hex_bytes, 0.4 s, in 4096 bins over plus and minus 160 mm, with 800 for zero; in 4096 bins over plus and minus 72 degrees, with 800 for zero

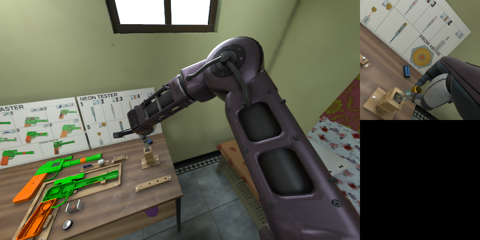R -153 387 369, 1 100 1, -29 -1 96, 4, tips 13 28 104, 13 51 105, 6 37 55, -8 33 49, -18 34 44. Base. Camera 560, 0 61 80, 100 0 0

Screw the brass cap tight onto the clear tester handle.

80680E80080A804B0FFFF8008008008008008008018017ED7F480C7EB800800800800800800
